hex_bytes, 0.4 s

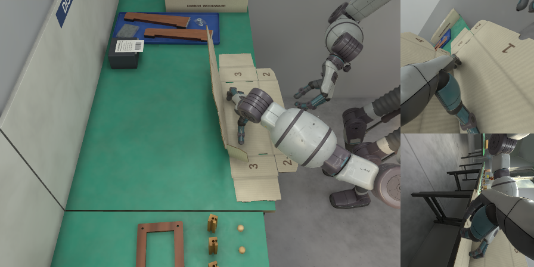R 378 961 865, -77 64 -3, 0 -4 -100, 30, tips 22 31 153, 30 81 155, 6 81 154. L 131 995 790, -20 98 -2, 10 0 -100, 119, tips 19 45 129, 30 -163 127, 5 -162 129. Base. Camera 1790, 0 80 59, 100 0 0

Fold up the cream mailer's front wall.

92180095F7EC7FA818D8280D86F7F08067EF7F18007F77F681480684980080080000081B8038037FB828824809807818800800800
